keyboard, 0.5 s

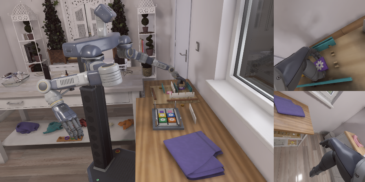R -328 500 727, 0 100 0, 79 0 -61, 96, tips 15 -12 123, 21 106 124, 4 106 125, -13 107 122, -28 104 102. L 409 730 1717, 0 100 0, -97 0 -23, 47, tips 15 -15 124, 23 -77 125, 6 -77 125, -10 -40 59, -21 -39 53. Base. Camera 755, -2 40 92, 100 5 0

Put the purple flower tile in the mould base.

L> a14 r55 s28 e1 x15 ring -1 -1 -1 little 0 -1 -2
